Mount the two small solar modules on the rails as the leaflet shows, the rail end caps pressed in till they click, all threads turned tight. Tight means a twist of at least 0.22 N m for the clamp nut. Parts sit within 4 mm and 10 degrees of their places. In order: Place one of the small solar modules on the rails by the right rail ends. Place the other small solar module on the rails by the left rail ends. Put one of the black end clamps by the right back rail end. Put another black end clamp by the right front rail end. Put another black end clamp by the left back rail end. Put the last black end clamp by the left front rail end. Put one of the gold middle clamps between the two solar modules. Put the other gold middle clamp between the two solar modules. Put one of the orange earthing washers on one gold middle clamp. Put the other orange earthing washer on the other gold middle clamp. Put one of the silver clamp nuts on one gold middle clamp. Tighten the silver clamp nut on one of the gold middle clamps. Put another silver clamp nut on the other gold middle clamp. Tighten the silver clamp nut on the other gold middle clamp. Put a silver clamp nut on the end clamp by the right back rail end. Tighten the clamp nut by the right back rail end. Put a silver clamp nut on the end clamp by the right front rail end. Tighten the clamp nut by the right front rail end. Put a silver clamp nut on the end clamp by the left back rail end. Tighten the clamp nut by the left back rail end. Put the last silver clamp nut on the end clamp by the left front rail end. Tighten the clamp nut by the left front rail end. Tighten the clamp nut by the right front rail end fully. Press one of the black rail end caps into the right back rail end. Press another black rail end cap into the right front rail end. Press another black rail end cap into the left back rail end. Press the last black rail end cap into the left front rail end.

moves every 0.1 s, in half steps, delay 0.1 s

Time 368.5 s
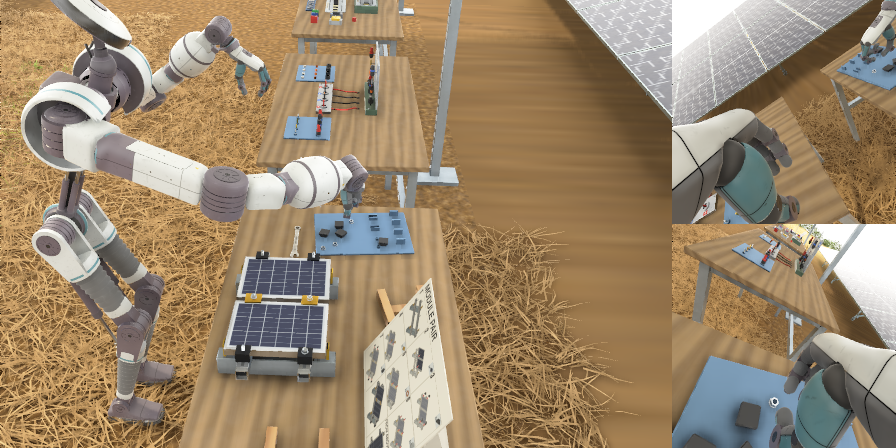C535 R523798694499600500523500597011t524536633i526580635m508554593e437719593 L430740815500600500400500503040t521472653i533411655m509412655e321757842

R504522521500488500500
hold
R500502500
hold
hold
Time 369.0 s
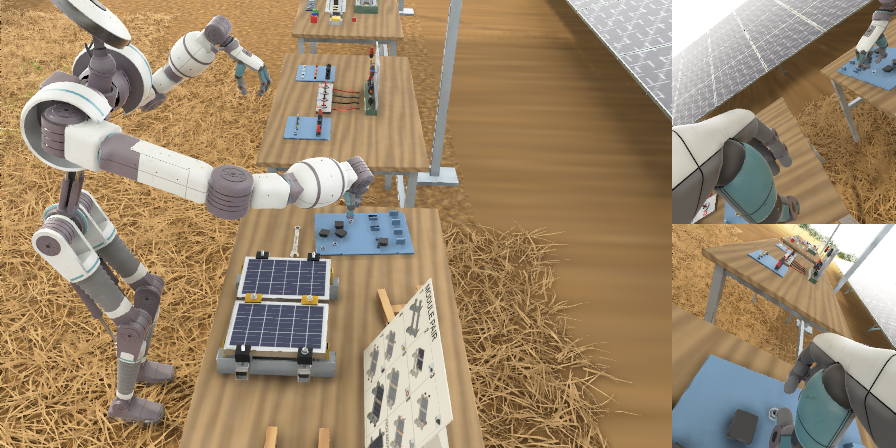C535 R524802698499600500515500599011t524536633i526580635m508554593e439723602 L429740815500600500400500503040t521472653i533411655m509412655e321757842

hold
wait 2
R502500500
R502500500
hold
hold
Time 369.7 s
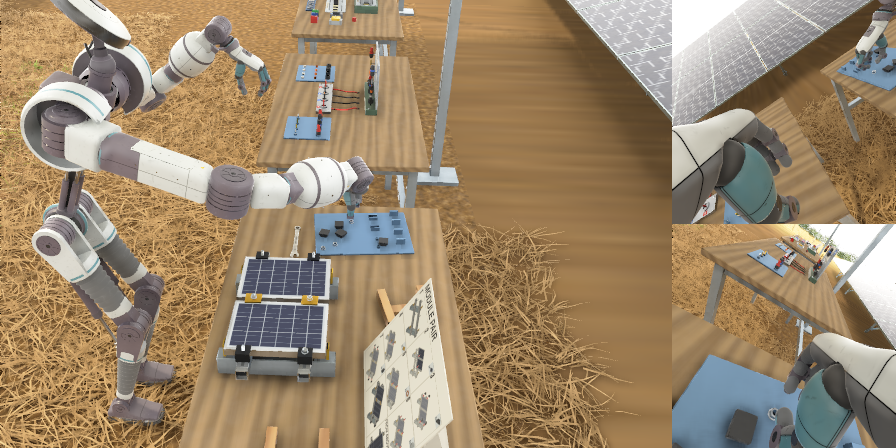C535 R524802698499600500515500599011t524536633i526580635m508554593e439723603 L429740815500600500400500503040t521472653i533411655m509412655e321757842

R500510500
R502520498
R502530498
R502532498
R500534500
